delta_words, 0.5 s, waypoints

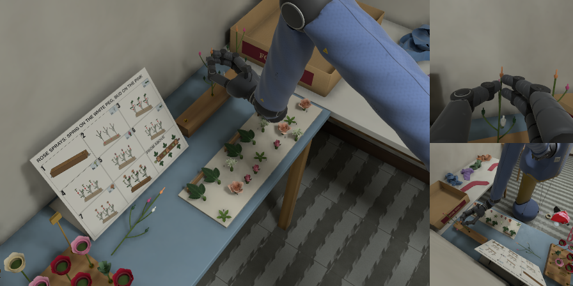R -4 974 1104, -66 -6 75, 75 2 66, 0, tips 0 -12 177, 15 9 178, -15 10 179. Base. Camera 1183, 0 78 62, 100 0 0

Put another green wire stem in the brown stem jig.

R down 7 tipaway 0t500505498i500496499m500495498 B500500500
